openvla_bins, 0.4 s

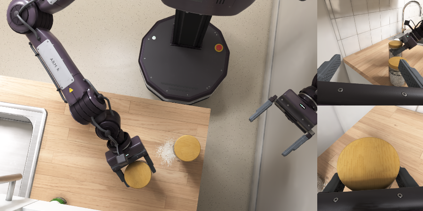R -58 215 961, 38 78 50, -88 47 -7, 78. L 293 77 827, -77 64 -1, -61 -72 32, 110. Camera 1981, -1 -14 -99

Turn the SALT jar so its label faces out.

122 132 128 130 137 186 159 128 128 128 128 128 128 255
